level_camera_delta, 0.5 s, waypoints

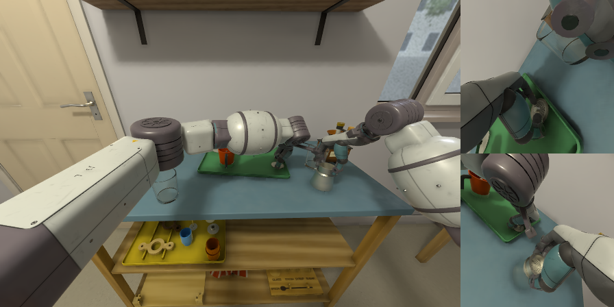R 372 328 504, 0 100 0, -17 0 99, 48, tips 20 24 153, 34 92 154, 9 93 154. L 227 409 651, -28 96 10, -33 0 -94, 14, tips 25 -34 133, 26 -81 135, 9 -54 92. Camera 1303, 0 47 88, 100 0 0

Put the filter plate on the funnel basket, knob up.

R500500500501499500503t501499500i499501500m500501500 L499504500499501501493t499498500i501509500m500500500
